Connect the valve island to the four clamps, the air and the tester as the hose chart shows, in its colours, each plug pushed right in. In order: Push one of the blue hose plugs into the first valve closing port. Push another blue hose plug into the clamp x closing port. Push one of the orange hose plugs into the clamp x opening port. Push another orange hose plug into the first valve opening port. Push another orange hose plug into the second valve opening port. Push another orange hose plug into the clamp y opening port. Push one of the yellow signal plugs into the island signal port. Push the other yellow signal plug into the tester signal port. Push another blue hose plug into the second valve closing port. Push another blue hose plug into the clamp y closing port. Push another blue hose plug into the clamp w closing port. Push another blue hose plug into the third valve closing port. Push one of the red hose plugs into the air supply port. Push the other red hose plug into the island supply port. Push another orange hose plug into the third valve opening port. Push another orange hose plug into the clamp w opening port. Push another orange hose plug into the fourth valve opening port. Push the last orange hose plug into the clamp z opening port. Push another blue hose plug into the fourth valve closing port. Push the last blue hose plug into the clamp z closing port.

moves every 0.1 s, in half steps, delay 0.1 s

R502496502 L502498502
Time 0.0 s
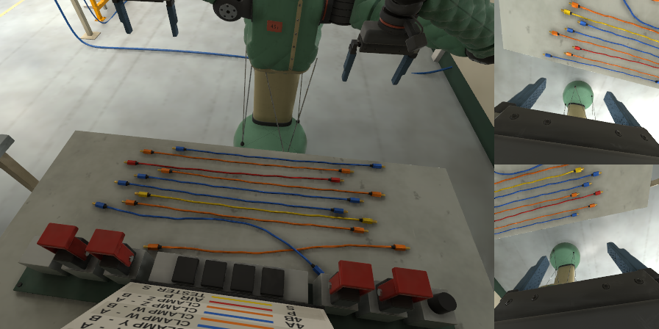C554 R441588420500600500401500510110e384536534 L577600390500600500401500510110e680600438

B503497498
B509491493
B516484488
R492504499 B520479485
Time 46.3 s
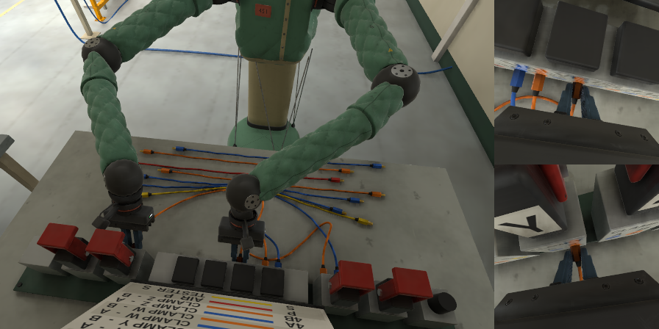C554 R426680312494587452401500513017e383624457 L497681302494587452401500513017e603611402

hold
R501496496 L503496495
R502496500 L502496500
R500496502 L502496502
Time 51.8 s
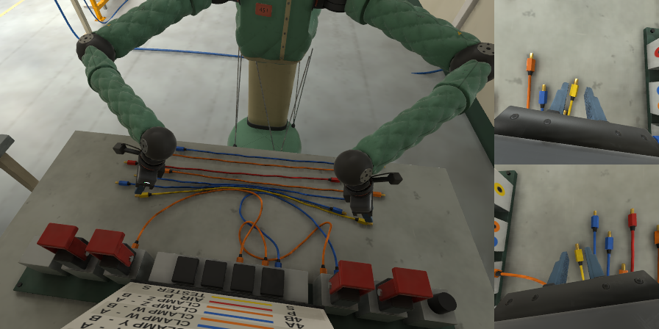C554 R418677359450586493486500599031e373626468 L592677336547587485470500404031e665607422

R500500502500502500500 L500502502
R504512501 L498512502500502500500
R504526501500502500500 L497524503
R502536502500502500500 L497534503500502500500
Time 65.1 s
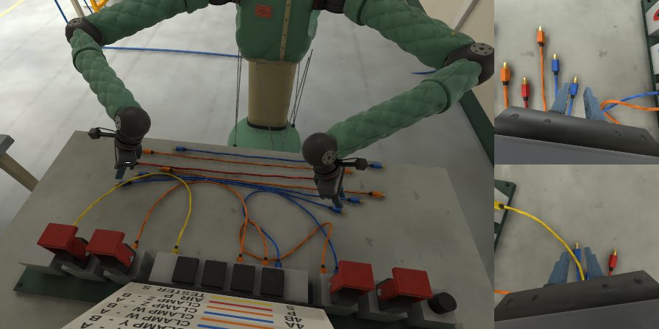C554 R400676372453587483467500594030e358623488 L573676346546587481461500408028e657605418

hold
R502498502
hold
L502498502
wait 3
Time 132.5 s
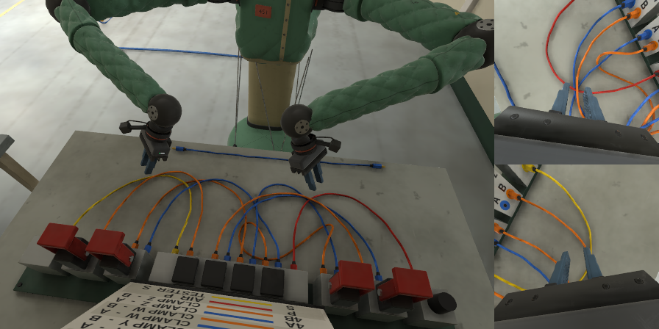C554 R425669373456586475452501588027e364593477 L557669358537586466433499425030e653589417

R527500558500528502500 L599502551502470500500
R526502556500528502500 L595504551502472500500
R526504556502528500500 L594506549500472500500
R524506556502528500500e511508485 L596506549500470498500e560512542
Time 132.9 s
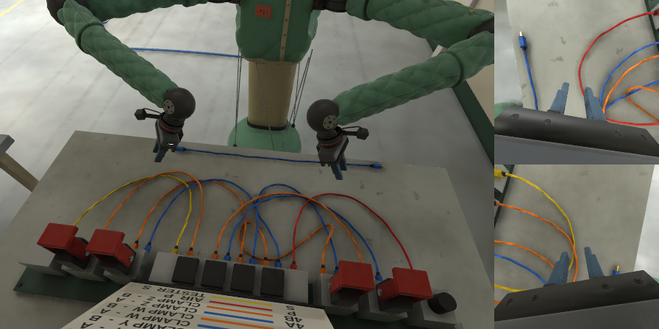C554 R430669384452586484469501595030e364594476 L576669367543587474449500414030e670591426

R524506556500526500500e510508488 L595506551502470498500e559510545
R524506556500528500500e508512488 L595506553502472500500e562510552
R524506554500528500500e510508488 L590506548500472500500e558514551
R523508552502526500500e515492483 L588506547500472500500e554514552
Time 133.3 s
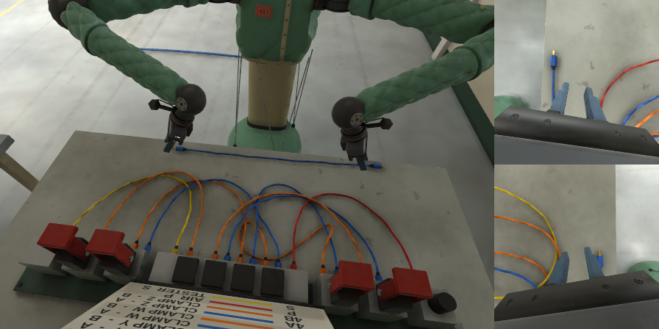C554 R436671397450586496493500600030e365596475 L600672379548587486472500404030e685593439

R521512549502524500500e515484483 L581510542500476500500
R514514536500518500500 L560514532500482500500
R509516525500512500500 L538516523502488498500
R503514514 L517512511502494498500
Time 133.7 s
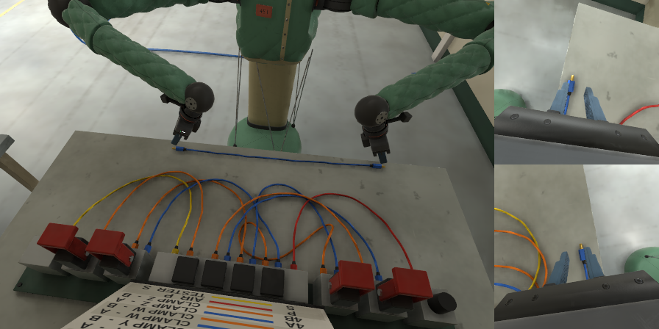C554 R441674407450586505510500599030e366594473 L617674388549587494489499401030e697595451

R499512506 L503508503
hold
L499498504
hold
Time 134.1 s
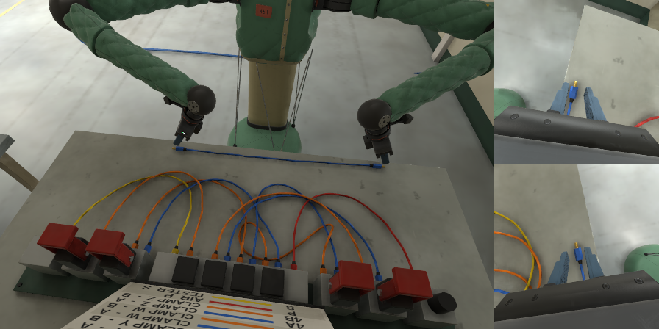C554 R441677409450586506512500599030e367595473 L620677389550587496492500400030e698597452

hold
hold
hold
hold
R497500503
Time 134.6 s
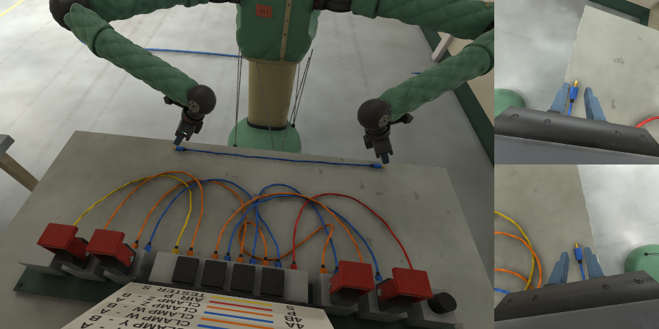C554 R441677409450586506512500599030e367595473 L620677389550587496492500400030e698597452

R494500501 L494498501
hold
hold
hold
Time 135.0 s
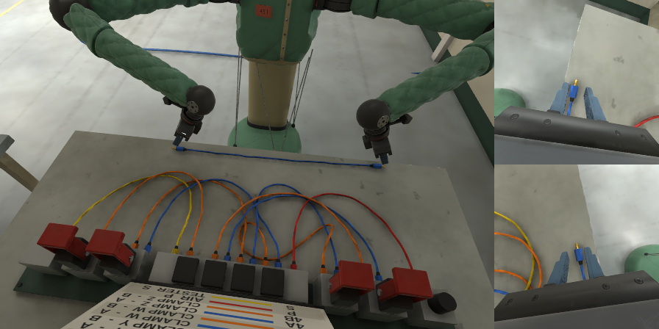C554 R441677408450586506512500599030e366595473 L619677389550587496492500400030e698597452

R500510502 L495508503500502500500
R500524502500498500500 L490520502
R498534500 L490532502500504500500
R498538500500498500500 L490538502
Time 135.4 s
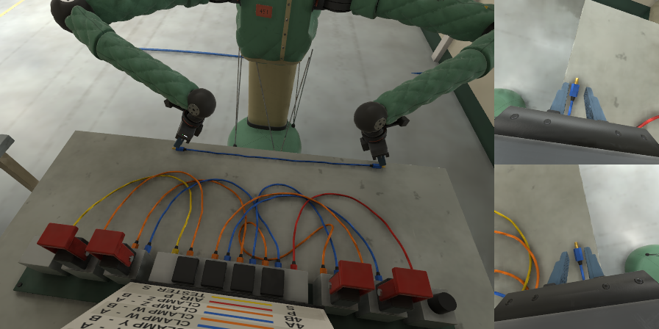C554 R441680408450586506512500599030e367597472 L618680389550587496491500400030e697598451

R498538502 L495536503
R498532502 L498530502
R498520502 L499518504
R498510502 L499508504e489502488
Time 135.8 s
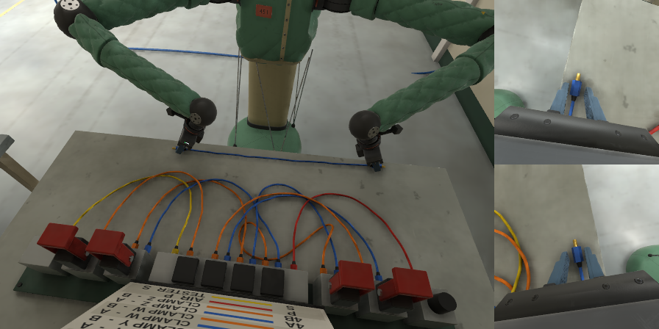C554 R441688408450586506511500599030e368601471 L617688389550587495490500401030e696601449

Re509500492 L498500502e491496488
R498498502
hold
R498500502500500498470 L498500502500500500470
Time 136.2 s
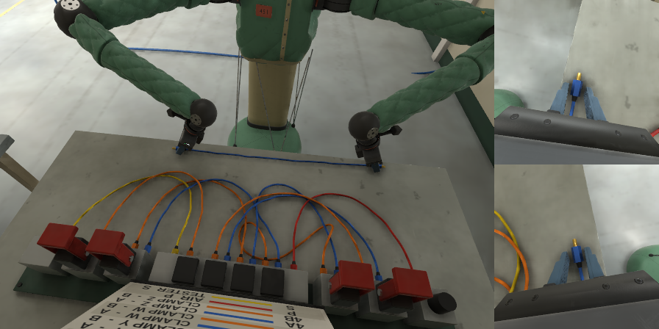C554 R441689408450586505511500599030e368601471 L617689389550587495490500401030e695600449

R498498502
R498498502500500500500
hold
R498496502 L498494502
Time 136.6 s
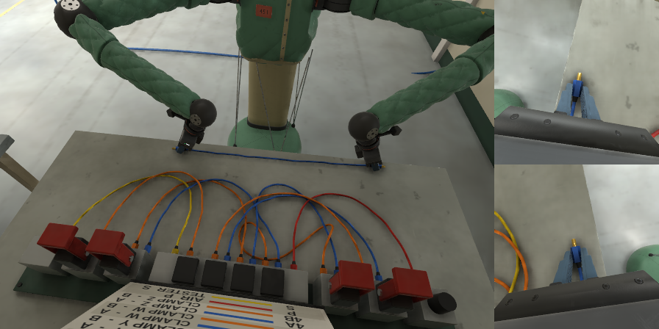C554 R441690408450587505511500599017e368601471 L617690389550587495490500401017e695601449

R498488500 L498486500500502500500
R497478497500498500500 L493474497
R495464485500492500500 L483462485500506500500
R491452467500488500500 L471452469500514500500
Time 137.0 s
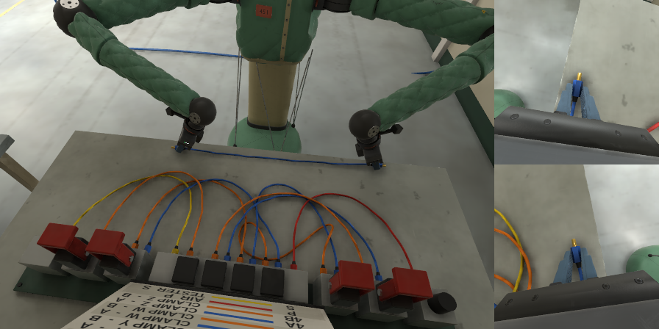C554 R441688408450587505510500599017e368600471 L617688389549587495489500401017e695600449

R487448448500482500500 L457448450498520498500
R484450436500476500500 L445448436498524498500
R481452428498472500500 L438450429500528500500e441472445
R482452424498470500500e514474487 L435450426500530500500
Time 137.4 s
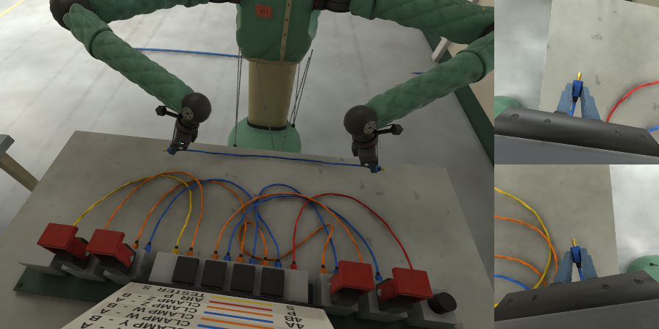C554 R438676395450586497494500600017e368595471 L606676376548587486472500404017e689596442

R482452424500472500500e515476485 L436450428500530500500
R482452426500472498500e514478487 L434452428498530500500
R481462430498470498500 L432462433498528500500
R481468432498470500500 L425468434498530500500
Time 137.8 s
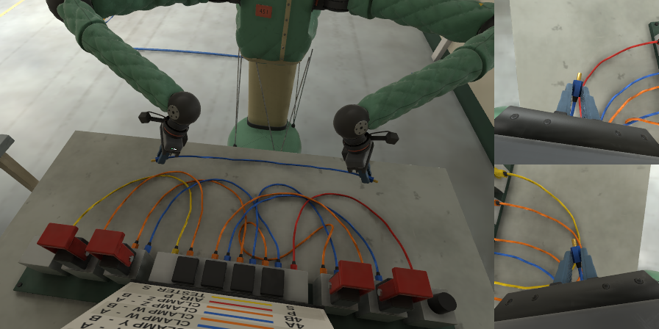C554 R433667377452587487472500596017e370588470 L592667360544586476451500413017e677588432

R480480437500472500500 L418478442498530500500
R481486439498470500500 L411486445500530500500
R480494443498470500500 L410494450500530500500
R478496445498470500500 L406496451498530502500
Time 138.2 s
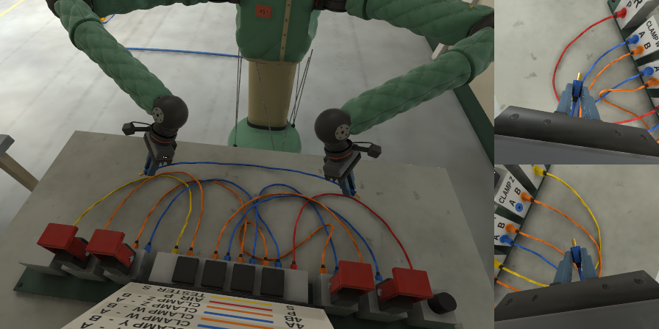C554 R429663363456587476451500587017e371587469 L573663346538587467433501426017e664586423

R480496445500470498500 L404496451498532502500
R480496445500470498500 L404496451500532500500
R480496445498472500500e515506483 L406498451500530500500
R480498445498472500500 L408498452498530500500
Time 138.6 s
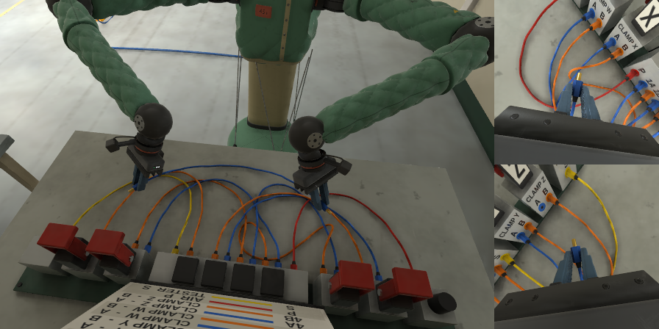C554 R424663350463587467433500574017e371588469 L551663335529587459417501444017e648586415

R482496445498470500500 L406498453498532502500e413512465
R481498451500470500500 L407500456498530502500
R483502457500472500500 L404504463498528502500
R483508461498474500500 L400508470500528500500
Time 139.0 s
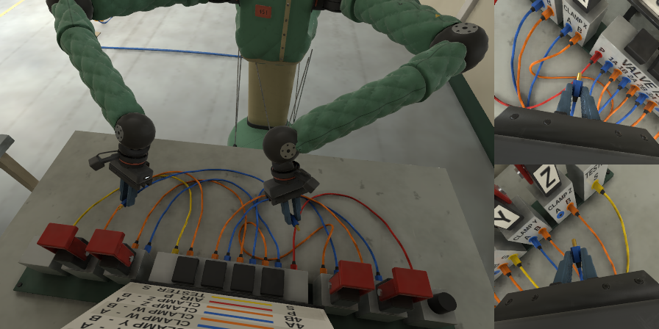C554 R419664338471587460418500557017e372588468 L530663324518587453407500464017e632587409

R485510466498474500500 L401512476500526500500
R484512471500474500500 L400514481498526502500
R484514473500476500500 L400516481498526502500
R484514473498476500500 L398516481498526500500
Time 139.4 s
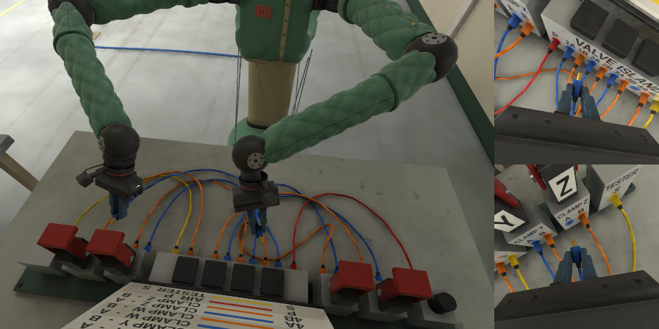C554 R415667331479587455409500542017e371591467 L510666319510587451402500481017e615591404

R484514473498476500500 L398516483498526500500
R482514475500476500500 L400516482500526502500
R485516477500478500500 L409518485500522502500
R489516478500480500500 L421520486498520500500
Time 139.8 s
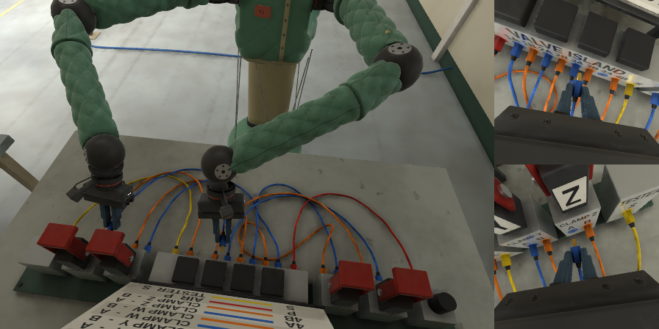C554 R411671324487587452403500524017e372595467 L487670314500587450400500501017e597596402

R492520483500486500500 L443526492498516500500
R496524491498492500500 L468526495500508502500
R502524498498496500500 L489526496500504502500
R502520502500498500500 L498524500
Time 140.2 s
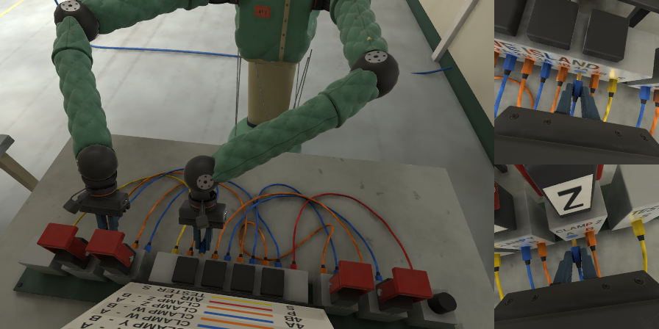C554 R409677320493586450401500513017e372599465 L473677312494587451401500512017e585601402

R502514502 L502514502
R502508502 L503506503
hold
hold
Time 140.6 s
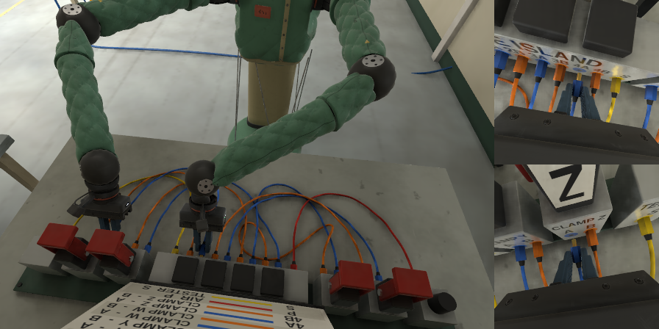C554 R409681320494587451401500513017e373601465 L472680312493587450401500513017e584603402

L502496502
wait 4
L503496503
R507494503 L507496503
hold
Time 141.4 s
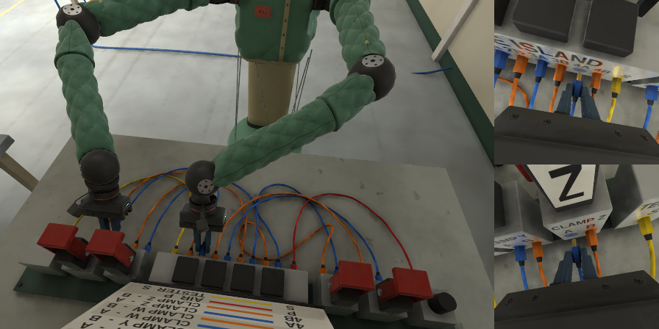C554 R409681320494587451401500513017e373601465 L472680312493587451401500513017e584604402

hold
hold
R502496500
R501494496 L502496500
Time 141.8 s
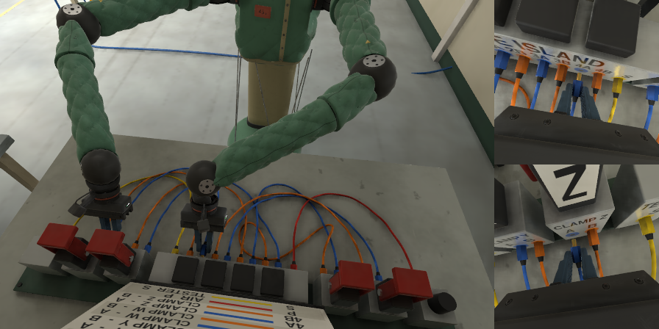C554 R409680320494587451401500513017e373601465 L473680311493587451401500513017e584604402

hold
hold
hold
R502496502 L500496502
R502496498 L500498498
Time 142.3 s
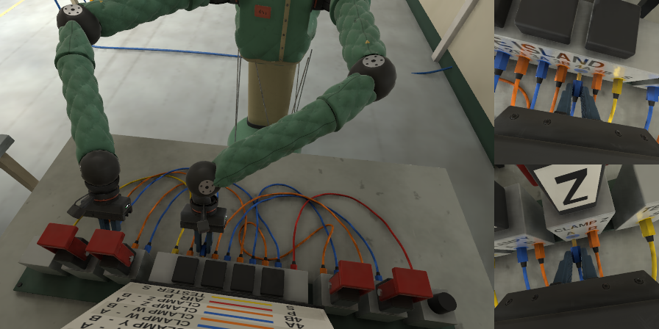C554 R409680319494587451401500513017e373601464 L473680311493587451401500513017e584604402

R501496496 L499498496
R501496494 L501498494
R500496492 L503496493
R500494492 L503496493
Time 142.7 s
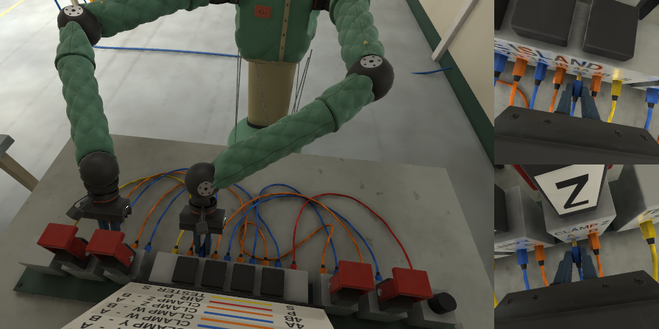C554 R409680318494587451401500513017e374601463 L472681310493587451401500513017e583604402

R500494492 L500496492
R500494492 L502496491
R500494490 L502496489
R500494490 L502496489
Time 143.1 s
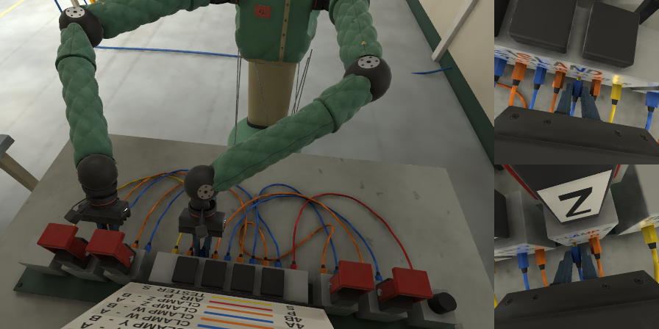C554 R409680316494587451401500512017e376602462 L472681308493587451401500513017e582605402

R500494490 L502496489
R499494488 L499496488
R499496486 L499496484
R499496486 L499496486
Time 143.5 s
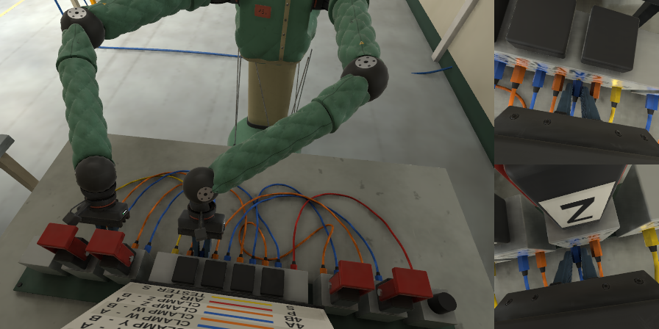C554 R409680314494587452401500512017e377602460 L472681307494587452401500513017e580605402

R499494488 L501496487
hold
R500494492 L500496490
R501496496 L501496496
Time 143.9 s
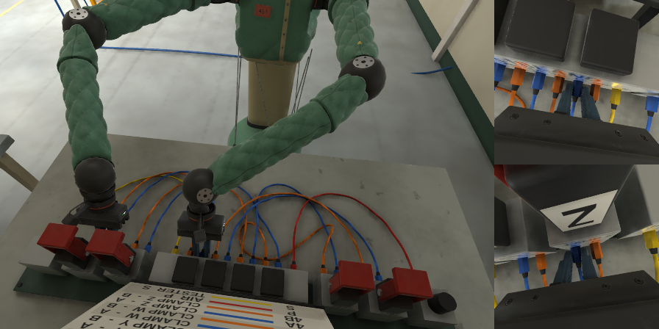C554 R409680314494588452401500512017e378603459 L472681306494587452401500513017e579606403

R500494498 L502496498
R502494500 L502496500
R502494502e512506487 L502496502
hold
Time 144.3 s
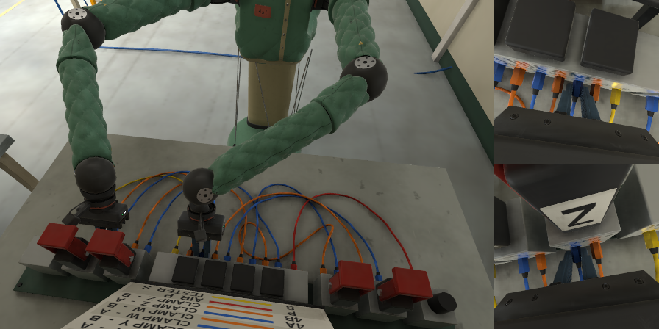C554 R409680314494587451401500513017e377603460 L472681306494587451401500513017e580605402

hold
hold
hold
R502494502498500500514 L502496502498500500515
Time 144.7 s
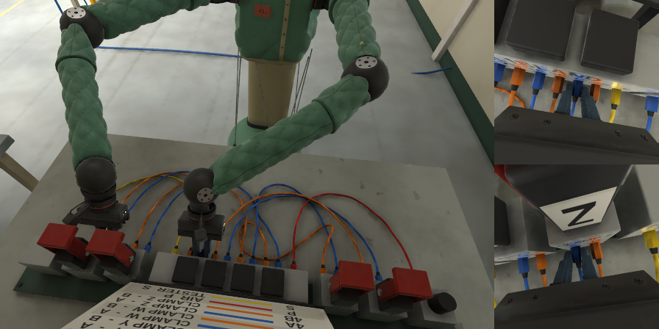C554 R409680314494587451401500513017e377601460 L472681306493587451401500513017e580605402

R500494502498500500507 L502496502498500500507
hold
R502496502
hold
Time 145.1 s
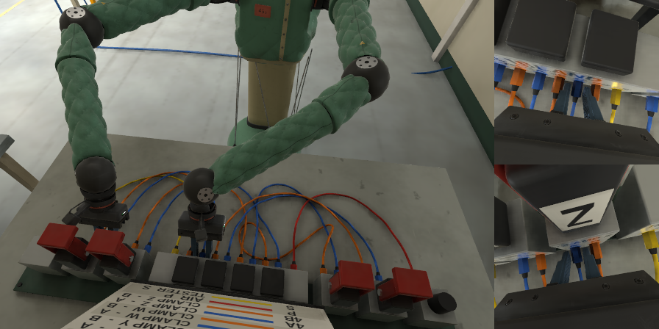C554 R409680314494587450401500513024e377601461 L472681306493587450401500513023e581605402

hold
R503490505 L501490504
R502480510 L502480508
R505466515 L511466512
R511450522 L524452517
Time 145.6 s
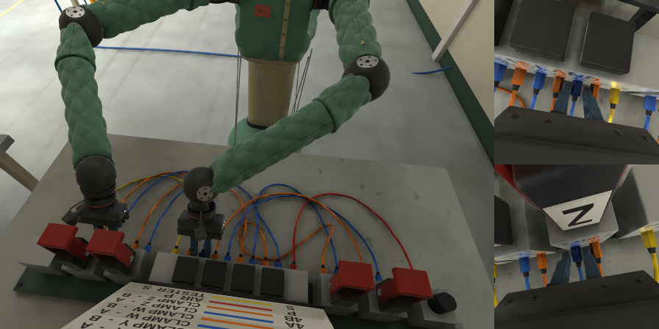C554 R409679314494587450401500513024e376601461 L472679307493586450401500513024e581604402

R518444525 L545446519
R524450528 L568450520
R528458527 L588458518
R530466526 L597466516
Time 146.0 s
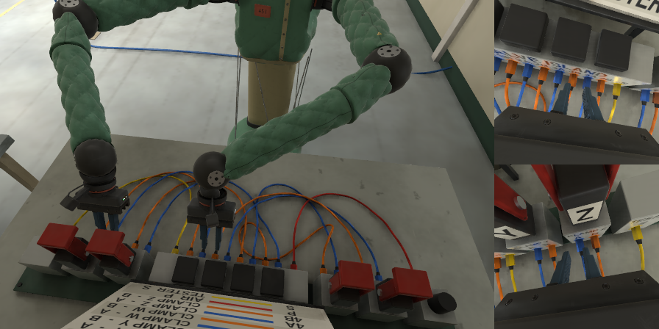C554 R412669319494586450401500513024e373596465 L481669310493586450401500513024e594597402

R532470526500500500507 L604470517502500500507
R532470524 L604470517
R532470524502500500515 L604470517500500500516
R532470526e510488492 L608470516
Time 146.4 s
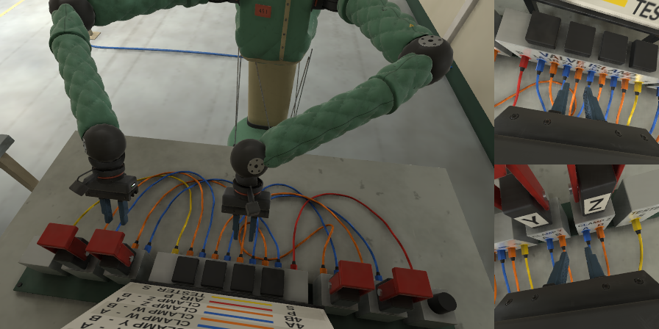C554 R418662324493586450401500513031e371592468 L503663314493586450401500513031e615592404

R532468526500500500507 L608468516502498500507e576494521
R532468526 L606470516e572490523
R532470526500500500503 L603468515500500500503
R532472526 L604472517
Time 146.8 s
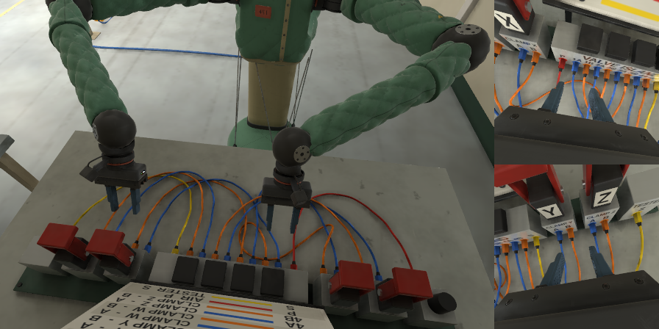C554 R425656330494586450401500513047e370588469 L526656317494586450401500512047e637587410

R532472524 L602474517
R530472524 L601472515
R527474521 L586474512
R522478518 L568480510
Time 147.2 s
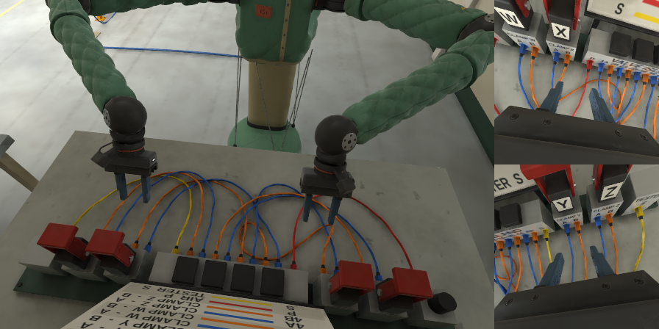C554 R432651335493586450401500513050e370585471 L548651320493586450401500513050e656586419

R515486511 L542486507
R506494507 L522492506e500500500
L507496503
hold
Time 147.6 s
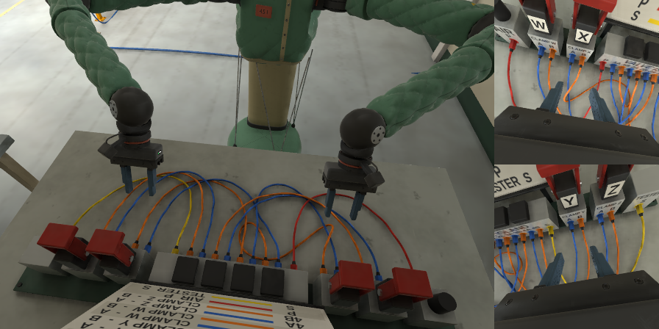C554 R435648337493586450401500513050e370583471 L559648321493586450401500513050e664585424

R500496502
L501496504
hold
hold
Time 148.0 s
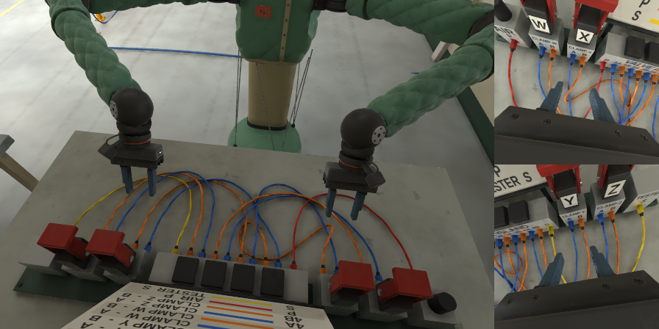C554 R435648337494587450401500513050e370583471 L559648321494586450401500513050e664585424

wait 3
R498498502 L498496502
hold
hold
L500498502
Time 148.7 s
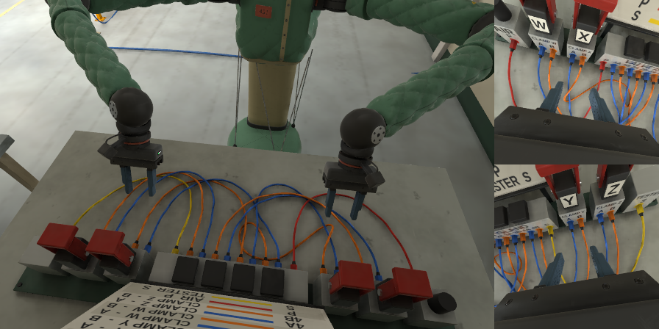C554 R435648337493587450401500513050e370584471 L559648321494586450401500513050e664584424

hold
hold
hold
hold
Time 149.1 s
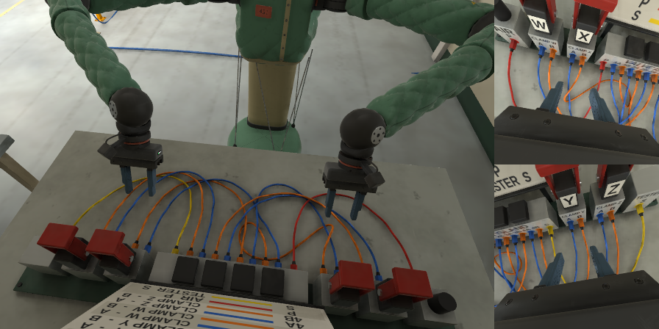C554 R435648337494587450401500513050e370584471 L559648321494586450401500513050e664585424

hold
hold
hold
hold
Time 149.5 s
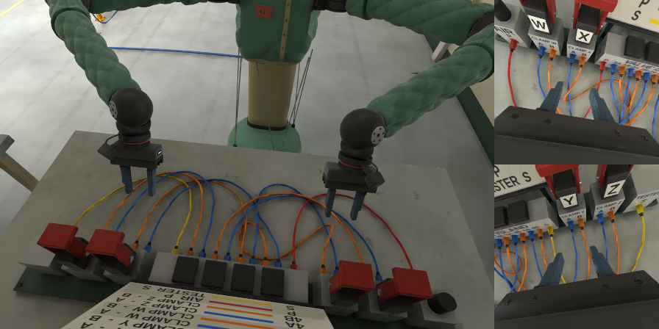C554 R435648337494587450401500513050e370584471 L559648321494586450401500513050e664585424

done
